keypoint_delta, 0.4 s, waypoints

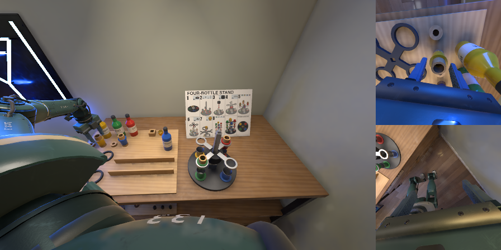R 381 136 19, 0 100 0, 87 0 -50, 110. L -517 509 503, 0 100 1, 29 -1 96, 54. Base. Head 30 40. Camera 596, 0 64 77, 100 0 0

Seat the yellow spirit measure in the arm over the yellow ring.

R500500500 L500506500491501474507501528 B500500500 E500500
